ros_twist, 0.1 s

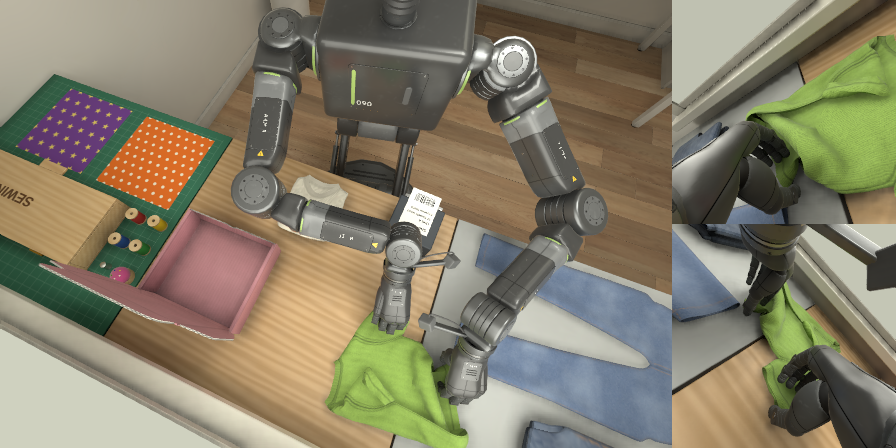R 515 113 16, 0 0 -100, 100 10 0, 32, tips 15 23 124, 21 70 125, 4 71 125, -13 71 122, -28 73 109. L 628 241 16, 1 0 -100, -100 -5 -1, 38, tips 15 -20 124, 21 -73 125, 4 -73 125, -12 -74 121, -27 -76 109. Base. Camera 613 -1 779, -36 -8 -93, -19 98 -1

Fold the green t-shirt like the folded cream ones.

right_twist: {linear: {x: 0.000, y: 0.000, z: 0.000}, angular: {x: 0.00, y: 0.00, z: 0.00}}
right_gripper: {position: 0.029}
right_thumb: {thumb_x: 0.000, thumb_y: 0.000, thumb_z: 0.000}
right_index: {index_x: 0.000, index_y: -0.012, index_z: 0.000}
right_middle: {middle_x: 0.000, middle_y: 0.000, middle_z: 0.000}
right_ring: {ring_x: 0.000, ring_y: 0.000, ring_z: 0.000}
right_little: {little_x: 0.009, little_y: -0.009, little_z: 0.000}
left_twist: {linear: {x: 0.000, y: 0.000, z: 0.000}, angular: {x: 0.00, y: 0.00, z: 0.00}}
left_gripper: {position: 0.035}
left_thumb: {thumb_x: 0.000, thumb_y: -0.014, thumb_z: -0.001}
left_index: {index_x: -0.001, index_y: 0.014, index_z: -0.002}
left_middle: {middle_x: 0.000, middle_y: 0.000, middle_z: 0.000}
left_ring: {ring_x: 0.000, ring_y: 0.000, ring_z: 0.000}
left_little: {little_x: 0.000, little_y: 0.000, little_z: 0.000}
cmd_vel: {linear: {x: 0.000, y: 0.000}, angular: {z: 0.00}}
